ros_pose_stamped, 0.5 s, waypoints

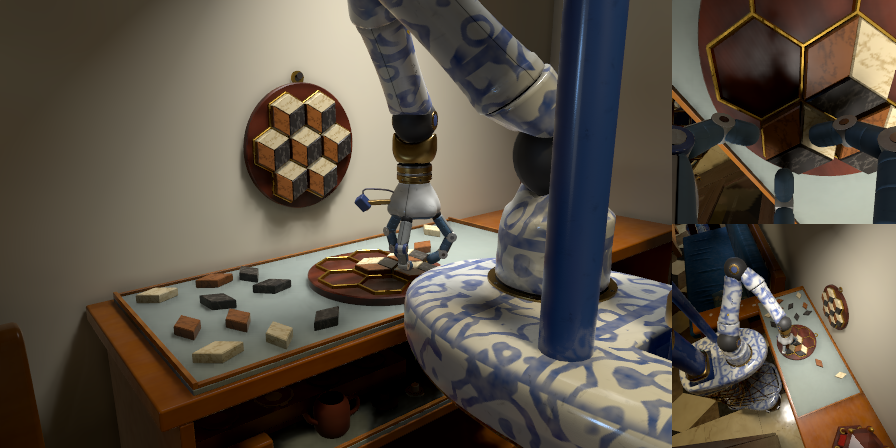R 344 -21 54, -1 0 -100, 49 -87 -1, 47, tips 0 -31 133, 27 16 132, -27 16 133. Base. Camera -343 622 374, 79 -55 -25, -58 -82 -3
pose: {position: {x: 0.3441, y: -0.0214, z: 0.0536}, orientation: {x: -0.968, y: -0.252, z: 0.003, w: 0.003}}
gripper: {position: 0.0466}
thumb: {thumb_x: 0.0000, thumb_y: -0.0315, thumb_z: 0.1328}
index: {index_x: 0.0267, index_y: 0.0162, index_z: 0.1325}
middle: {middle_x: -0.0269, middle_y: 0.0158, middle_z: 0.1327}
base: {forward: 0.0000, left: 0.0000, turn_left: 0.000}

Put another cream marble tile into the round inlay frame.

pose: {position: {x: 0.4413, y: 0.1413, z: 0.0657}, orientation: {x: -0.906, y: -0.424, z: 0.005, w: 0.003}}
gripper: {position: 0.0469}
thumb: {thumb_x: 0.0000, thumb_y: -0.0312, thumb_z: 0.1328}
index: {index_x: 0.0264, index_y: 0.0161, index_z: 0.1324}
middle: {middle_x: -0.0271, middle_y: 0.0158, middle_z: 0.1326}
